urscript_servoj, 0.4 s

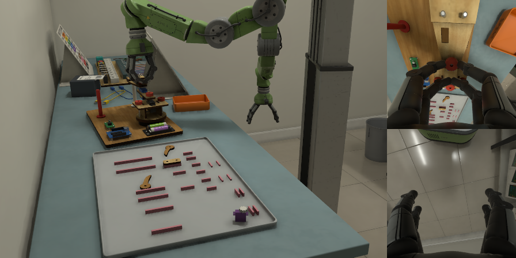R joints 92 2 -11 71 160 72 60, 71 -458 598, 0 0 -100, 99 13 0, 126, tips 18 -74 147, 18 74 147, -18 74 147, -18 -74 147. L joints -8 16 38 59 107 157 146, 561 149 970, -5 9 -99, -88 -47 1, 18, tips 19 17 146, 18 -17 146, -18 -6 142, -18 6 142. Torso joints 784. Base. Camera 270 1523 1314, 8 -93 -36, -100 -7 -3
servoj([1.6111, 0.0300, -0.1998, 1.2316, 2.7967, 1.2507, 1.0512]) # right
rq_move(0) # right
set_thumb([0.018, -0.074, 0.147]) # right
set_index([0.018, 0.074, 0.147]) # right
set_middle([-0.018, 0.074, 0.147]) # right
set_ring([-0.018, -0.074, 0.147]) # right
servoj([-0.1408, 0.2713, 0.6607, 1.0353, 1.8624, 2.7470, 2.5411]) # left
rq_move(219) # left
set_thumb([0.019, 0.017, 0.146]) # left
set_index([0.018, -0.017, 0.146]) # left
set_middle([-0.018, -0.006, 0.142]) # left
set_ring([-0.018, 0.006, 0.142]) # left
set_torso([0.784])
set_base([0.000, 0.000, 0.0000])

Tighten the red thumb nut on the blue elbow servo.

servoj([-0.1427, 0.2673, 0.6671, 1.0330, 1.8614, 2.7456, 2.5261]) # left
rq_move(250) # left
set_thumb([0.019, -0.001, 0.139]) # left
set_index([0.018, 0.009, 0.134]) # left
set_middle([-0.018, 0.008, 0.136]) # left
set_ring([-0.018, -0.008, 0.136]) # left
set_base([0.000, 0.000, -0.0002])
